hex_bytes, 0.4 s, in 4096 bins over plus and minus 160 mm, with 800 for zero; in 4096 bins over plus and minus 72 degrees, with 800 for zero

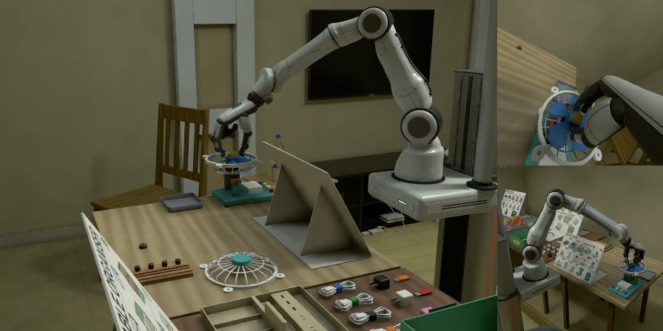R -66 439 1855, -4 100 1, -100 -4 -6, 48, tips 21 32 177, 34 101 178, 9 101 178, -14 57 93, -31 56 84. Base. Camera 631, 0 26 97, 100 1 0

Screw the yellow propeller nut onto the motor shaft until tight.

7F580180180281F4D1A6E800800800800800800800800800800800800800800800800800800
